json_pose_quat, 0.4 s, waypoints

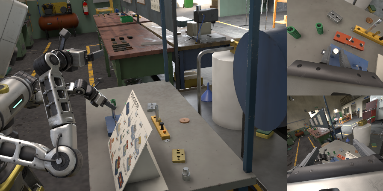R 362 86 476, 38 92 -7, 92 -38 -4, 110. L 368 479 91, 63 33 -70, 45 -89 -1, 26. Base. Camera 594 -957 703, -4 93 -37, 100 1 -9
{"right": {"position": [0.362, 0.086, 0.476], "rotation": [0.393, -0.616, -0.395, -0.557], "gripper": 0.110}, "left": {"position": [0.368, 0.479, 0.091], "rotation": [0.096, -0.898, -0.210, -0.375], "gripper": 0.026}, "base": [0.000, 0.000, 0.000]}

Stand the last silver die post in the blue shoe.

{"left": {"position": [0.386, 0.473, 0.139], "rotation": [0.089, -0.901, -0.192, -0.378], "gripper": 0.029}}
